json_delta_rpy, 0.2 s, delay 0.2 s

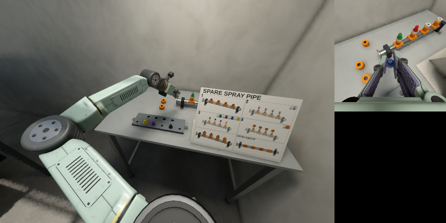R 845 50 166, 62 -44 -65, -58 -82 0, 15. Base. Camera 240 13 532, 75 11 -65, 15 -99 0

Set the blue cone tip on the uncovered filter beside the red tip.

{"arm": {"position": {"x": 23.0, "y": -40.1, "z": 6.2}, "rotation": {"roll": -0.3, "pitch": 0.4, "yaw": -5.7}, "grip": 0.09}}
